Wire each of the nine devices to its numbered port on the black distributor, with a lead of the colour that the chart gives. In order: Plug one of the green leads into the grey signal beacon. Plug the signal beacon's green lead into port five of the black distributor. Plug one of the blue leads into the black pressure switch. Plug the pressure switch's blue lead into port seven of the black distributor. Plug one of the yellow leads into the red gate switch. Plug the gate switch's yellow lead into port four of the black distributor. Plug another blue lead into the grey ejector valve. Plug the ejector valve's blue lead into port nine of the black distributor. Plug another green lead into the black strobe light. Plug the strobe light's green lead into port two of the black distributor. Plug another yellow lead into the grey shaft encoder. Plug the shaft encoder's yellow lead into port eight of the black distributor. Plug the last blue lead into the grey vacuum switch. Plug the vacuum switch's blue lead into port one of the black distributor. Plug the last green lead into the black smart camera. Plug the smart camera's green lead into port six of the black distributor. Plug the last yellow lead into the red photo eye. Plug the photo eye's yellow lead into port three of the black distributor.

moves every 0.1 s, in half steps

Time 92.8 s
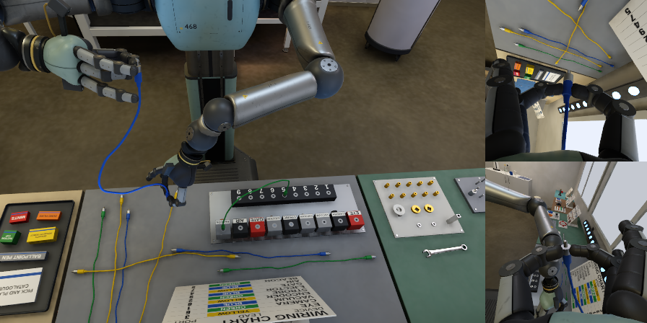C556 R460590362599514503507467406007t500488629i523578645m500512630r477578645e350604429 L460689349455585472549497413007t500515629i523416643m500490630r477422645e561621401

R547482499500498498500 L596478481504510499500e560476512
R553484500 L604486481502512500500e565484518
R559488498 L608488480502512500500e566486523
R563490498 L610490480504512499500
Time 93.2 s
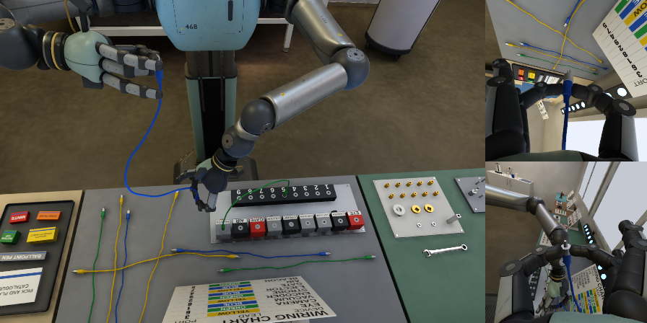C556 R471587361599513504508467406007t500488629i523578645m500512630r477578645e354603422 L482686345453585478541499409007t500515629i523416643m500490630r477422645e576617405

R563492499 L608490478504512499500
R563492499500500500500 L608490478504510499500
R563492498e535486462 L606488481504510499500
R563492498 L608488480504512499500
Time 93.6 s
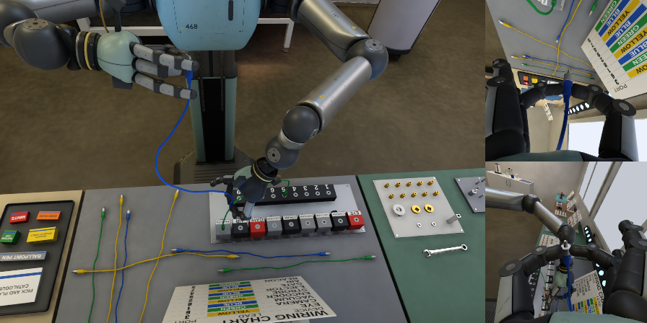C556 R485585360599514504508467406007t500488629i523578645m500512630r477578645e361601414 L505684340452586484534502406007t500515629i523416643m500490630r477422645e586613410

R563492498 L608488480504512499500
R561494500 L604490481504510499500
R556500503498500500500 L598496480502510500500
R548512507496500499500 L586510483502510500500
